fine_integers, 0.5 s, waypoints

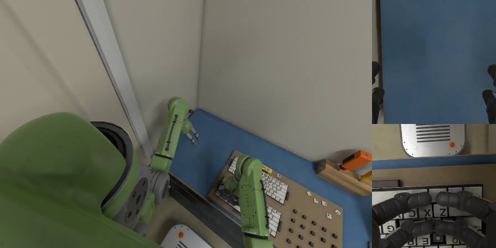R 371 -8 21, -21 1 -98, 3 100 0, 4, tips 18 -10 131, 18 10 131, -18 8 130, -18 -8 130. L 488 332 134, 21 0 -98, 0 -100 0, 126, tips 18 74 147, 18 -74 147, -18 -74 147, -18 74 147. Base. Camera 94 47 784, 54 38 -75, 58 -81 0
37059,-824,2087,-509,-29287,-26,364,1842,-966,13071,1842,998,13071,-1842,813,13006,-1842,-819,13008,48817,33240,13379,31241,11,3271,12610,1842,7400,14658,1842,-7404,14655,-1842,-7404,14655,-1842,7407,14654,0,0,0

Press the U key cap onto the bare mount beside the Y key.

40119,-7843,4957,4990,-28765,651,2079,1842,-1883,13073,1842,1813,13073,-1842,1865,13071,-1842,-1870,13071,48879,33245,13377,31256,9,3255,12610,1842,7401,14657,1842,-7409,14653,-1842,-7409,14653,-1842,7409,14653,-7,-1,0
